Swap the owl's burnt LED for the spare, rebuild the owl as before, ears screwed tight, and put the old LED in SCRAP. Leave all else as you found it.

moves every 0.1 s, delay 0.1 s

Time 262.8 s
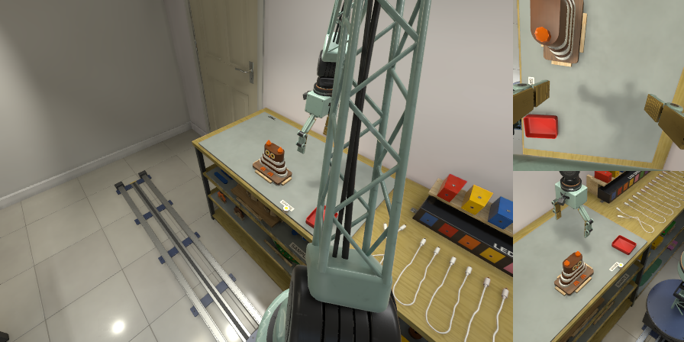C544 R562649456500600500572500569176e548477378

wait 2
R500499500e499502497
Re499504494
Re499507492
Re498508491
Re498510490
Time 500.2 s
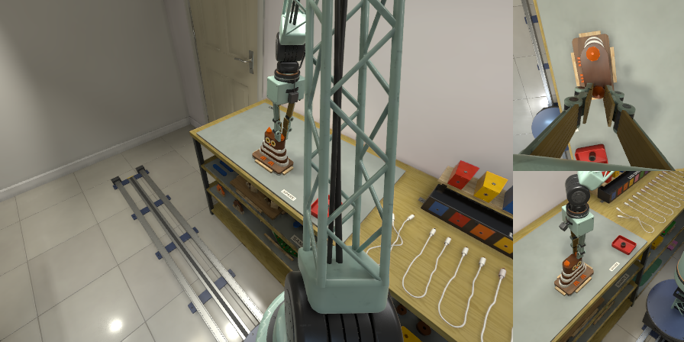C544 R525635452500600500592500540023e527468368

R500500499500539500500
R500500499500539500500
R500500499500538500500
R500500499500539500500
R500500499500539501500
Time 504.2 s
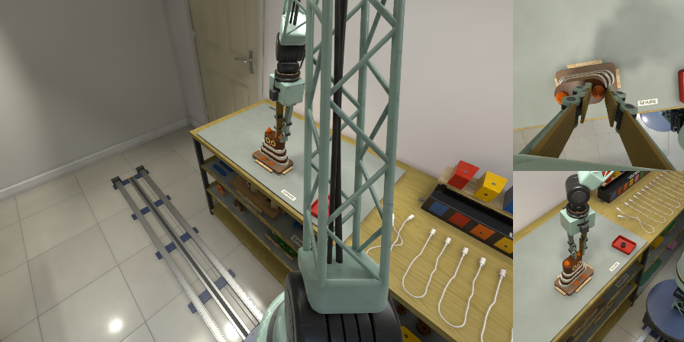C544 R525635452500600500545500411023e527468368

hold
hold
hold
hold
R500500500500517500500
R500500500500534500500
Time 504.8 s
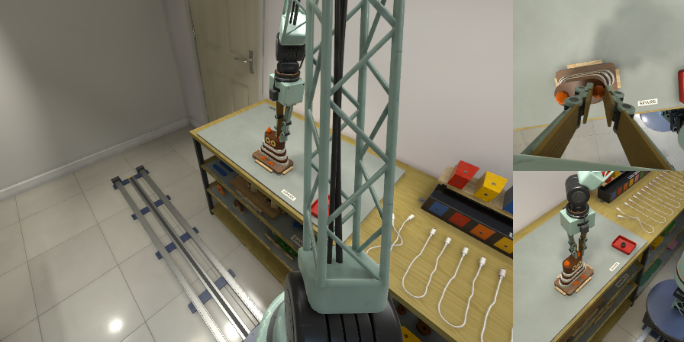C544 R525635452500600500536500407022e527468368

R500500500500540500500
R500500500500540500500
R500500500500540500500
R500500500500540500500
R500500500500540500500
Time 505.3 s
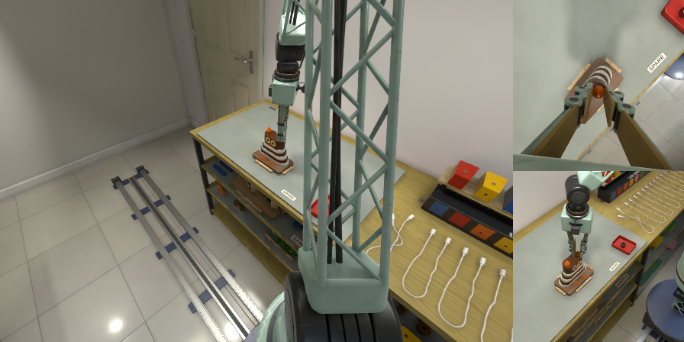C544 R525635452500600500460500408022e527468368

R500500500500540500500
R500500500500540500500
R500500500500541500500
R500500500500541500500
R500500500500532500500
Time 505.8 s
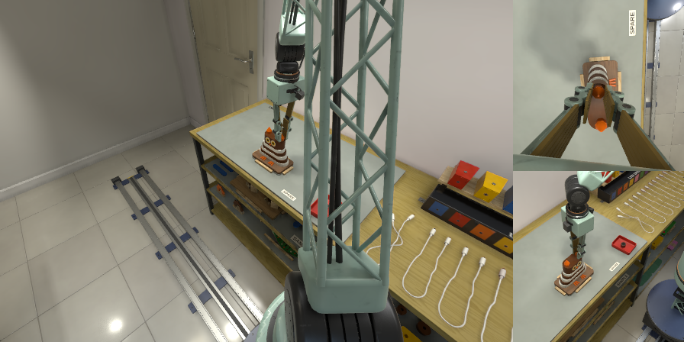C544 R525635452500600500408500461022e527468368

R500500500501515500500
R500500500501505500500
hold
hold
R500500500499501500514
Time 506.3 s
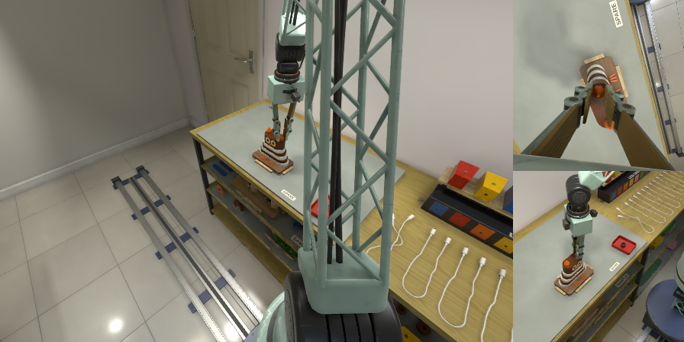C544 R525635452500600500404500473023e527468368

hold
hold
hold
hold
hold
R500498500
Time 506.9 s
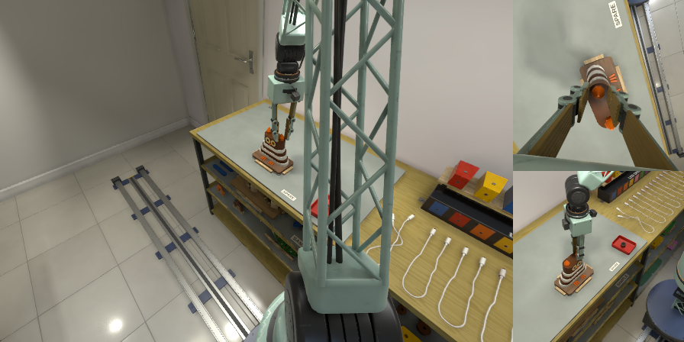C544 R525635452500600500403500474037e527468368

R500493500
R500484500
R500474500
R504466503
R510462509
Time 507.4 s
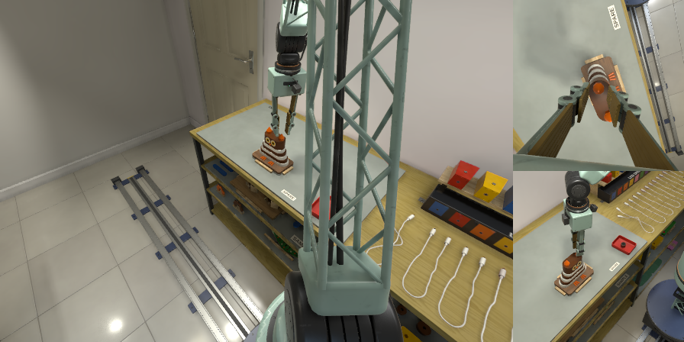C544 R525627452500600500403500474037e527465364

R515466514500500500533
R518473517
R517482516
R512490511
R506495506
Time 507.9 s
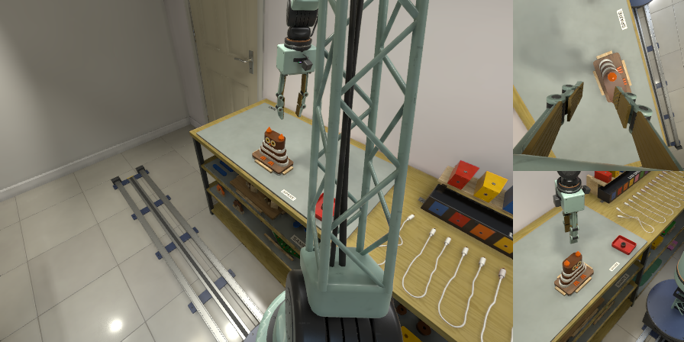C544 R533611460500600500403500474069e531463360

R503498503500500500500
hold
hold
hold
hold
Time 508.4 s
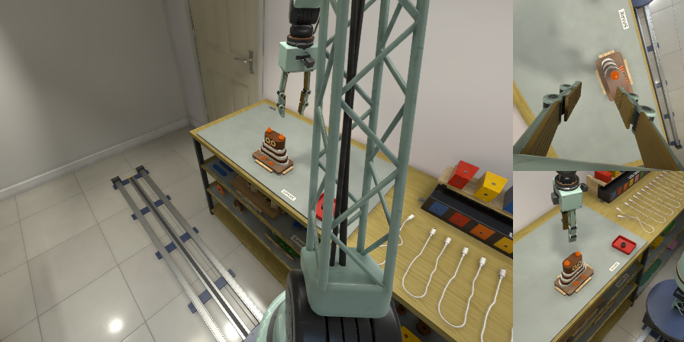C544 R534610461500600500403500474070e532463361

hold
hold
hold
hold
hold
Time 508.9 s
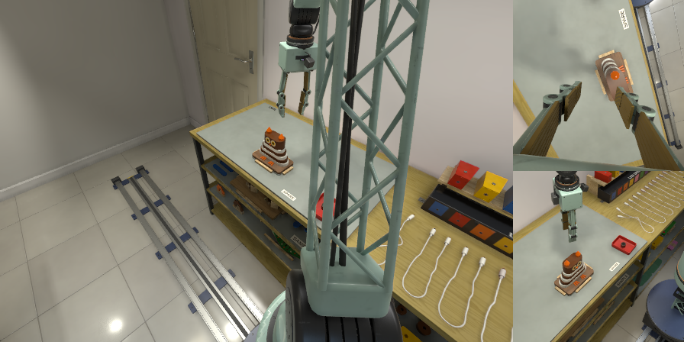C544 R534610461500600500403500474070e532463361

hold
hold
hold
hold
hold
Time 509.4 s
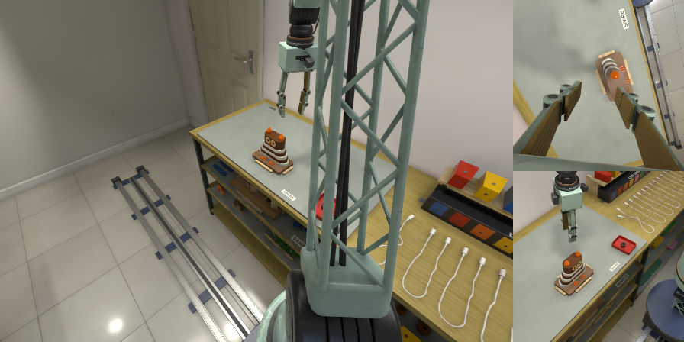C544 R534610461500600500403500474070e532463361

done
